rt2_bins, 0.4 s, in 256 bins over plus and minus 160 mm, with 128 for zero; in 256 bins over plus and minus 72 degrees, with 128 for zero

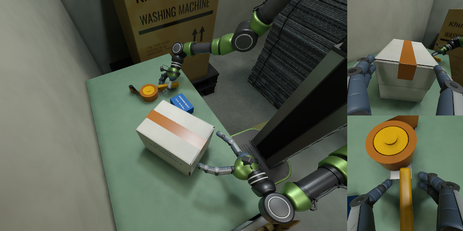R 550 -498 833, 59 -7 -80, -12 -99 0, 54, tips 0 -37 145, 12 35 147, -12 35 146. L 525 30 1007, 57 -81 -13, -81 -58 4, 125, tips 0 72 146, 12 -71 147, -12 -71 146. Base. Camera 700 182 1553, -16 -53 -84, -93 36 -5

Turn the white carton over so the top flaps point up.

0 139 146 164 139 134 124 144 128 128 128 128 128 128 128 128 128 127 128 128 129 128 128 1 128 128 128 128 128 128 128 128 128 128 128 128
